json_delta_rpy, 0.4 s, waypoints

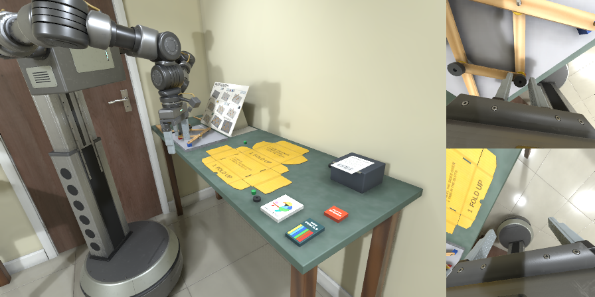R 552 -212 1000, 0 0 -100, 0 -100 0, 110. L 295 303 855, 0 0 -100, -17 -98 1, 33. Base. Camera 890 -866 1261, -26 89 -38, 97 24 -10

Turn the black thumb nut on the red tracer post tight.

{"right": {"position": {"x": 0.0, "y": 0.1, "z": 0.2}}, "left": {"position": {"x": -0.4, "y": 0.1, "z": -0.3}, "rotation": {"roll": 0.0, "pitch": 0.0, "yaw": 49.2}}}
